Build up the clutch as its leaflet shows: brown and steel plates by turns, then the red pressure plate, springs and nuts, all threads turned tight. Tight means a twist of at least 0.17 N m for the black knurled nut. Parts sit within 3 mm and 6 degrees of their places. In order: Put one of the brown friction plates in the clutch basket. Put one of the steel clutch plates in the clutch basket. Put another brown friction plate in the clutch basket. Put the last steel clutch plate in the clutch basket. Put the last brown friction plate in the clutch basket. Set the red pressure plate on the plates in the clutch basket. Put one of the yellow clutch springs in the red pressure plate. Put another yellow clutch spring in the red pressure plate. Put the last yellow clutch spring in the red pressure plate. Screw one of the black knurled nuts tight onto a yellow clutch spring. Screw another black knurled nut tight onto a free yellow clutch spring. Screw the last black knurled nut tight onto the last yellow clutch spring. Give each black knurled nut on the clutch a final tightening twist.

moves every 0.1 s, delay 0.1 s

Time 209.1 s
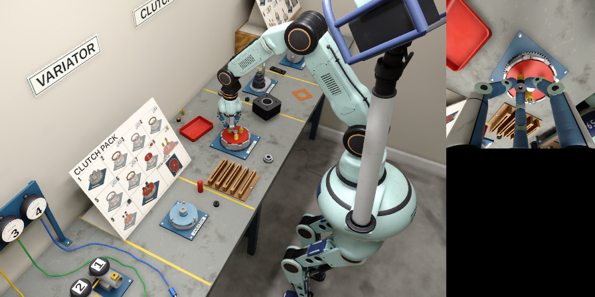C546 R507760535501600501592499461016t500484646i514508647m486508646e560638499

hold
hold
R499500500500492499500t500505498i494496497m506496497
R499500500500481499500t500501500i499500500m501500500
R500499500499464500500t500498500i502501500m498501500
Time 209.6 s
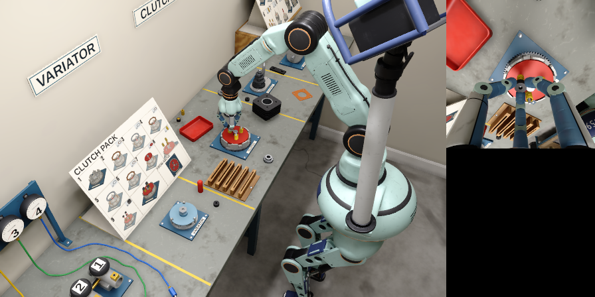C546 R507760535501600501593500462016t500484647i514508647m486508646e560638499

R500499500499449500500t500496500i504501500m497502500
R500500500499441499500t500496499
R500500500499439499500t500497500
R500500500499440500500i502501500
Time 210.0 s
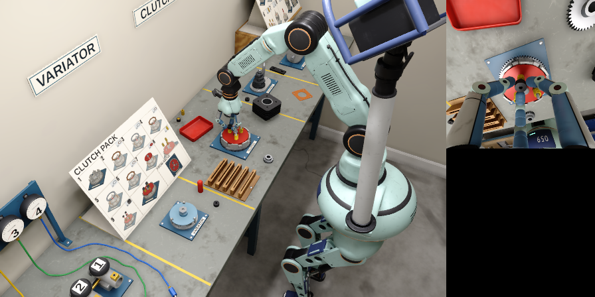C546 R507760535501600501595498532023t500480647i517510647m483510647e560638499

R500500500499441500500m499501500
R500499500499440499500
R500499500499439499500
R500500500499440499500
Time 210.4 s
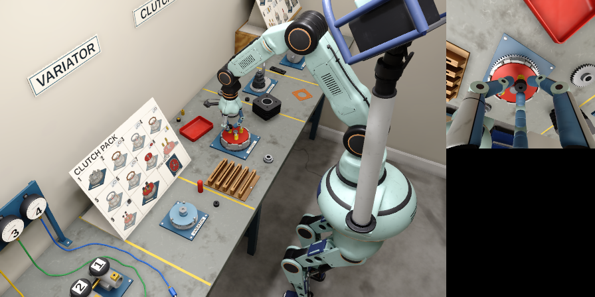C546 R507760535501600501534498594027t500479647i519511647m482510647e560638498

R500500500499441500500
R500500500499440500500
R500500500499440499500
R500500500499441499500
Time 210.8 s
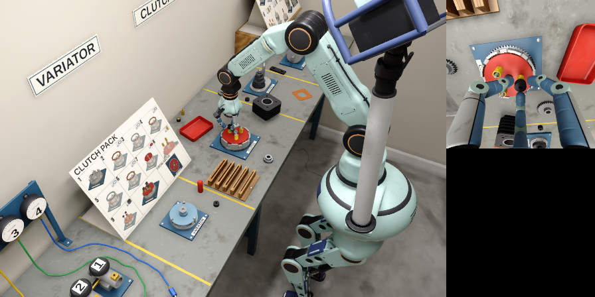C546 R507760535501600501448499585027t500478647i519511647m482511647e561638498

R500500500499440499500
R500500500499440499500
R500500500499440499500
R500500500499440500500
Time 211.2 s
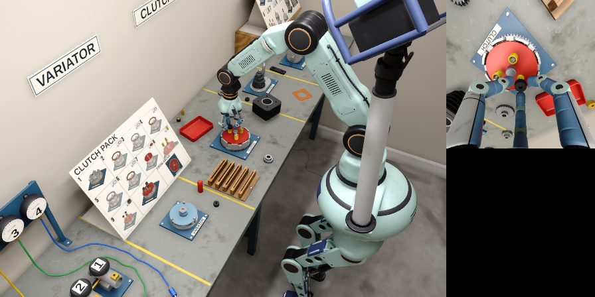C546 R507760535501600501401501513027t500478647i519511647m482511647e560638498

R500500500499439500500
R500500500499440499500
R500500500500440499500
R500500500500440500500
